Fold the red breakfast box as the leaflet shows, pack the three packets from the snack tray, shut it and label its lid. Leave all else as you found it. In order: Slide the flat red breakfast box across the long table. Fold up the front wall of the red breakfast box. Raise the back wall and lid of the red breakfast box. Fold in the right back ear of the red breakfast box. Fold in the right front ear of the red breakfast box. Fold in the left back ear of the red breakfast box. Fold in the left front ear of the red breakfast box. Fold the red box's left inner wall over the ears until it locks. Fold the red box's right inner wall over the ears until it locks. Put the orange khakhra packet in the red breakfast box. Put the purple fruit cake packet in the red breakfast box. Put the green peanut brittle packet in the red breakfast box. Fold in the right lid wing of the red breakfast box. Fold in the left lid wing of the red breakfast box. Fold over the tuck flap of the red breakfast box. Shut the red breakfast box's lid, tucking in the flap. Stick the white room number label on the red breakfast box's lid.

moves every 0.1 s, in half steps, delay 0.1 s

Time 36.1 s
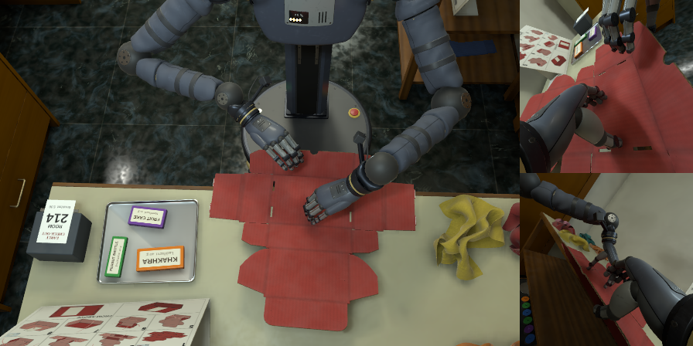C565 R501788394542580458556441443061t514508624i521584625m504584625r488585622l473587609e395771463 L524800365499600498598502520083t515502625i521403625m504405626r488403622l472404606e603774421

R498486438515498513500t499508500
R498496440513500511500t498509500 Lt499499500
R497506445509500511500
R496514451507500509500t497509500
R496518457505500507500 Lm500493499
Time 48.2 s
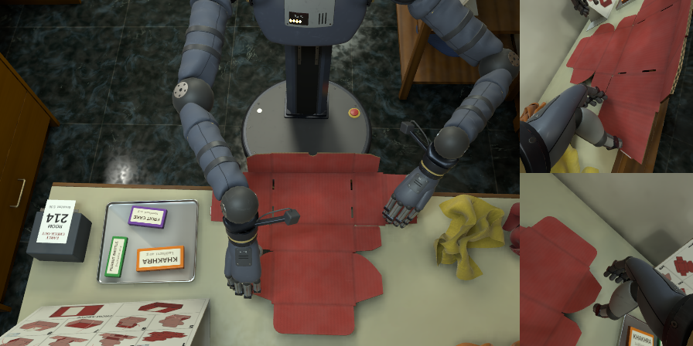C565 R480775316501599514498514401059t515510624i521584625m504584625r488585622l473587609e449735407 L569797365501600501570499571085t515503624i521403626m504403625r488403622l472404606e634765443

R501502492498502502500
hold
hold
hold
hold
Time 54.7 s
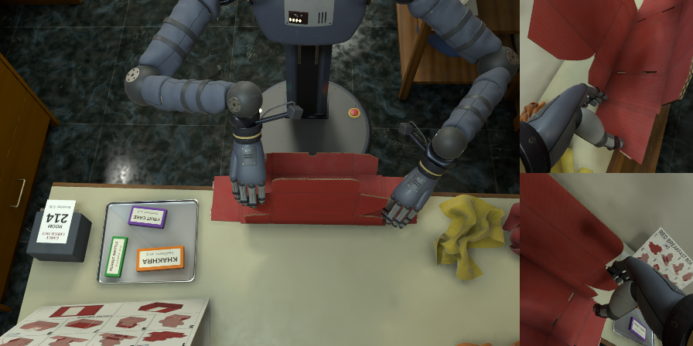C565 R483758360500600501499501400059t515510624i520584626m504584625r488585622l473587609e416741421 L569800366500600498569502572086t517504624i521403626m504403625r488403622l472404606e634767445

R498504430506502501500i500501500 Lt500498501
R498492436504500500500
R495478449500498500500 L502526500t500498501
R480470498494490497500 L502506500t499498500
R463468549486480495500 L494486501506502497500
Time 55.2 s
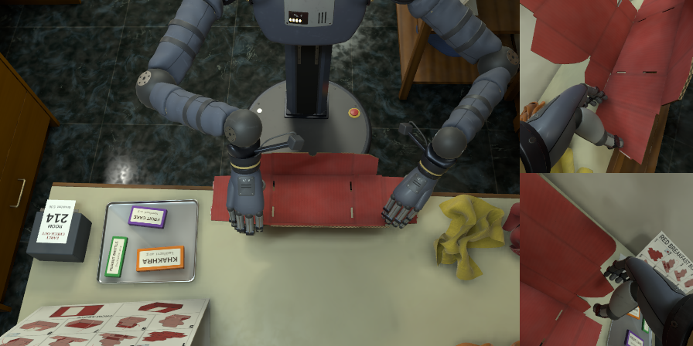C565 R482755346500600505499505400060t515510624i521585625m504584625r488585622l473587609e424737415 L569800366500600499569501572085t517503625i521403626m504403625r488403622l472404606e634767445

R450470580483478492500e402510563 L462474502504514498500
R446480589485480491500 L425470507500526500500t499501500m500503500
R442510583491492485500 L409482510500534500500m501506499
R439546569498504478500 L405494507500538500500t499501500m501507499
R439568557505512472500 L401500505500538500500
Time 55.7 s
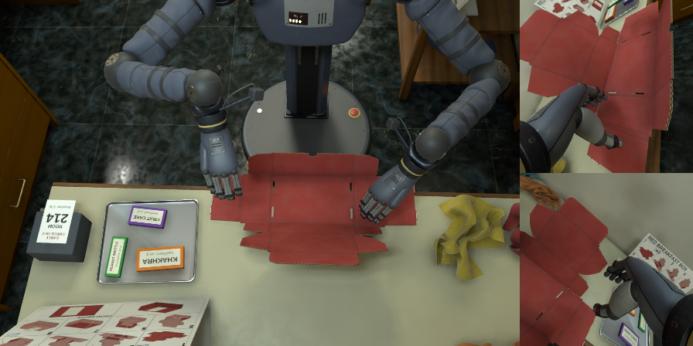C565 R468752366510599493512491401060t515510624i521585625m504584625r488585622l473587609e402741431 L554795367501600500583499556086t515503625i521403626m504400626r488403622l472404606e627768436

R443578547507516470500 L401502507500536500500
R459588534507516469500 L403502509500536500500
R478598520505512466500 L411506508500534502500
R502600498501506466500 L440522502500524502500
R520594484501500468500 L468540499500512500500
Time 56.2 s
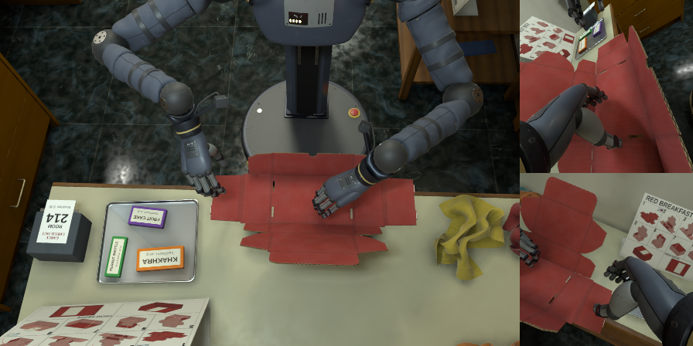C565 R459775375538592494497495400060t515510624i521585625m504584625r488585622l473587609e387750458 L528796369500600500597499526085t515503625i521403626m504403625r488403622l472404606e610771423

R524576482500500474500e509532511 L490544499
R519554488500500482500 L498536500
R511528493499500490500 L504536500m500497501
R503512494 L506536501502500498500
Lm500495502
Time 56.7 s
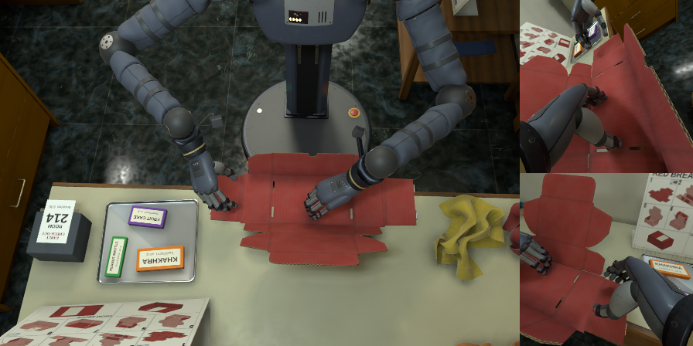C565 R464790372555584494497495400060t515510624i521585625m504584625r488585622l473587609e388758462 L525801369499600498597501523084t515504624i521404626m504407624r488403622l472404606e606773423

hold
Lm500494502
Li500499500m500493502
R501502492 Lt500498500m500492502
R501504490 Lm499491502
hold
Lm499490502
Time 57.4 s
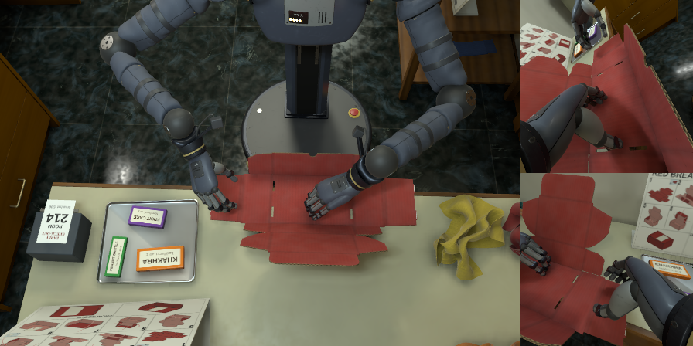C565 R464790372554584493497494400060t515510624i521585625m504584625r488585622l473587609e388758462 L525800369499600498597501523084t515504624i521403626m504406625r488403622l472404606e606773423

Lt500498501
Lm499489501
R501506484502502498500t500494500i500505500m500506500r500505500l500505499 Lt500498501
R502512456507512495500t500486500i500514500m500514500r500513500l500512496 Lt500498500m499488501
R504520430511524489500t500481499i500520498m500520500r500520500l500515494 Lm499488501
R510526417515530487500t500484499m500516500r500514500l500511495 Lm499487501
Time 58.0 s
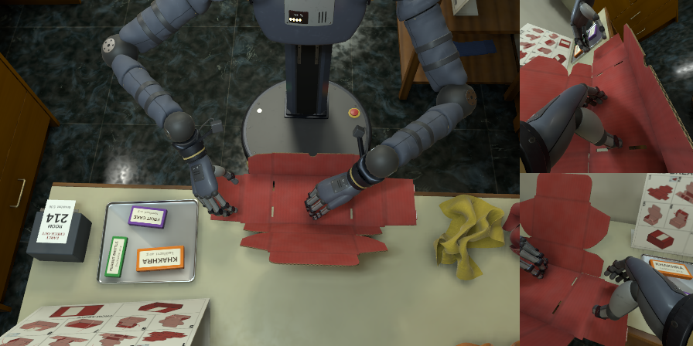C565 R464791368556583493493496400071t515504624i521590626m504590625r488590622l472593608e390760460 L525800369499600498597501523084t515503625i521403626m504406625r488403622l472404606e606773423

R519526421515528487500i500508499r500508500l499507496 Lm499487500
R529516448509518493500r500503500 Lm499486500
R536506475t500499500
R539502494 Lm498486500
R537502509498500500500 Lm498486500
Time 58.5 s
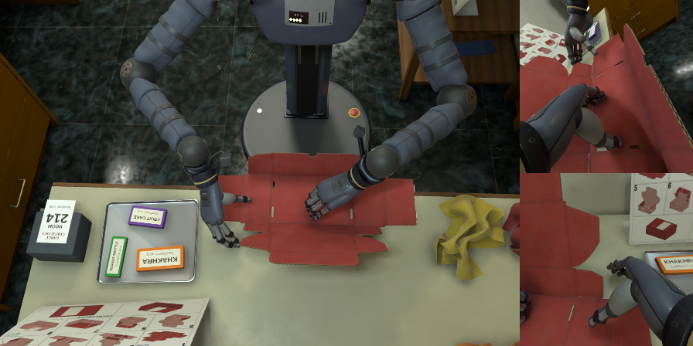C565 R470794353561579490474507404096t515488623i521606624m504606625r487606622l472602603e401768447 L525800369499600498597501523084t515503624i521403626m504405625r488403622l472404606e606773423

R531504537496500502500
R525502559494500501500
R526502569492500501500e480508538
R538508564494498501500i500497501
R558510542 Lm499492501
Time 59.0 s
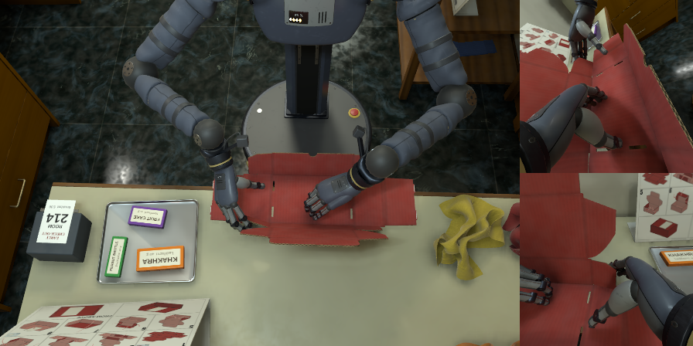C565 R479794365560579485474501404096t515488623i521608623m504606625r487607622l472602603e400771453 L525800369499600498597501523087t515503624i521403626m503400625r488403622l472404606e606773423

R573508517i501497501 Lt500498501m500494501
R575508497 Lm500496501
R573508489 Lm500498501
R568510480i504491504 Lm501499501
R538508477i504494502 Lt499496501m501499501
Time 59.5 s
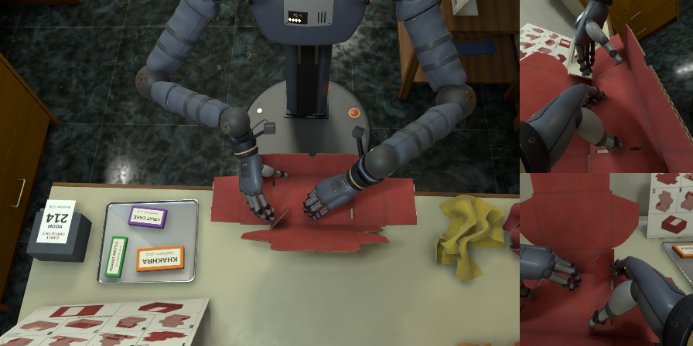C565 R495795371560578483473500404096t515488623i519608623m504606625r487607622l472602603e410779449 L525800369499600498597502523090t515505624i521403626m503398625r488403622l472404606e606773423

R490506499i501499501 Lt499496501m502501501
R452502518i500502500e453482532 Lm502503501
R424500521500500500500e433468546 Lm502504501
R410500514e427460554 Lt499495500m502505501
R403500507 Lm502506501
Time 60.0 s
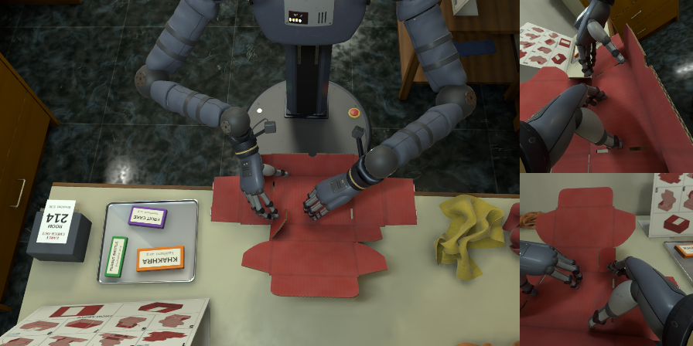C565 R491795372559579484474500403096t515488623i521605625m504606625r487607622l472602603e406776452 L525801369499600498597501523090t515505625i521403626m503397625r488403622l472404606e606773423

R401500505 Lm502507502
R399502507 Lm502508502
R408504516 Lt499493501m502509502
R446504541 Lm502510502
R489504557 Lt498492502m502511502
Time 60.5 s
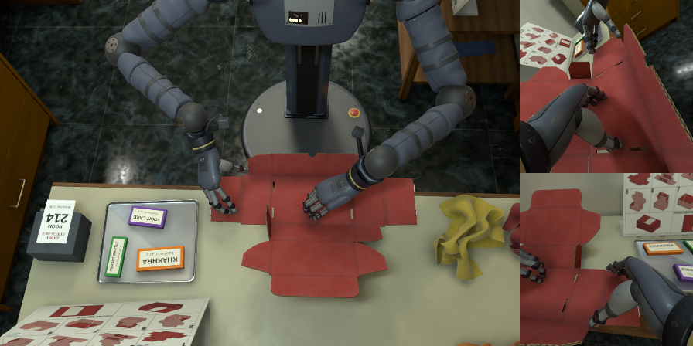C565 R464795376560579484474499403096t515488623i521604625m504606625r487607622l472602603e388762468 L525801368499600498597501523090t515506624i521403626m503398625r488403622l472404606e606773423

R520502544 Lm503512502
R538502520 Lt498491502m503513502
R546504502e518528478 L508536503t498490501
R545504488 Lm503514502
R533502465 Lt498489501m503515501
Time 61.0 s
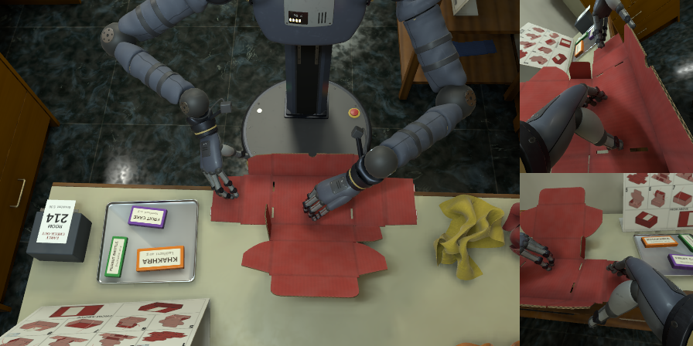C565 R468795386560579484474500403096t515488623i521604625m504606625r487607622l472602603e387762472 L525801368499600498597502524090t516506624i521403626m504399625r488403622l472404606e606773423

R523502446 Lt498488501m503516501
R522500436 Lm502516501
R532500439 Lt498487501m501515501
R554502459
R570504478 Lt498486502m501514502
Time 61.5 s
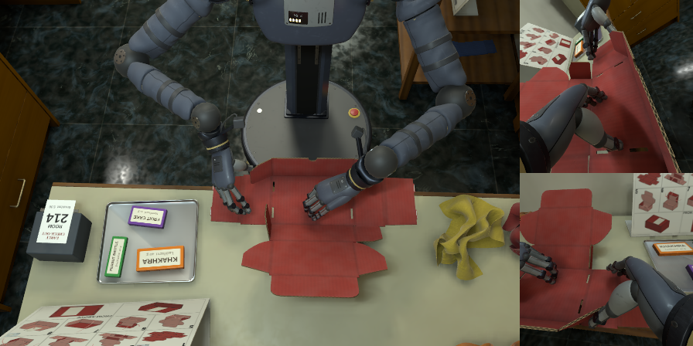C565 R476794374560579484475500403096t514487623i521604625m504606625r487607622l472602603e396770460 L525801369499600498597502523089t515506624i521403626m505402625r488403622l472404606e606774423

R575504493t503502501 Lt498485502
R570506504t505502501e545526470 Lt498485502
R559508515t506501501 Lt499485502
R535506517t504500500i501502499 Lm500514501
R492504497t503499500 Lt499486501
